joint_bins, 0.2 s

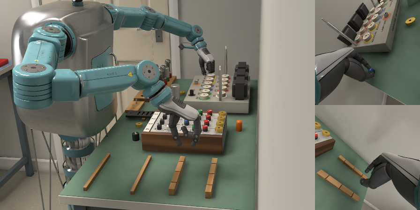R joints 79 75 -81 121 52 -61 55, 484 -332 133, 0 0 -100, 100 -1 0, 12, tips 15 28 124, 15 66 125, 6 44 75. L joints 72 73 -95 43 149 -61 -94, 435 609 28, 0 0 -100, -76 65 0, 3, tips 15 -34 124, 16 -60 125, 6 -44 66. Torso joints 305. Base. Camera 664 -1356 643, -23 91 -36, 97 22 -6

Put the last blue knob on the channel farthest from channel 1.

128 128 128 128 128 128 128 32 128 128 128 128 128 128 128 128 128 143 140 130 145 110 124 145 0 129 128 128 128 128 128 128 128 126 128 128 128 128
